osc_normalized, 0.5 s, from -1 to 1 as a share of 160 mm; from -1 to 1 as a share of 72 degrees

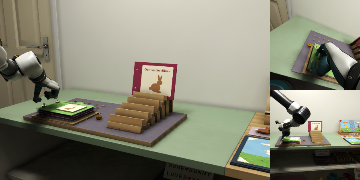R 296 -358 79, 14 29 -95, 92 -39 2, 16, tips 17 25 106, 17 68 108, 7 43 74, -10 40 66, -21 39 59. Base. Camera -793 -989 400, 95 21 -23, 21 -98 -1

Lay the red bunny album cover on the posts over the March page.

[0.002, 0.000, 0.017, 0.000, 0.000, 0.000, 0.56, 0.000, -0.032, 0.057, -0.004, 0.052, 0.070, -0.006, 0.006, 0.074, 0.000, 0.000, 0.000, 0.000, 0.000, 0.000, 0.000, 0.000, 0.000]
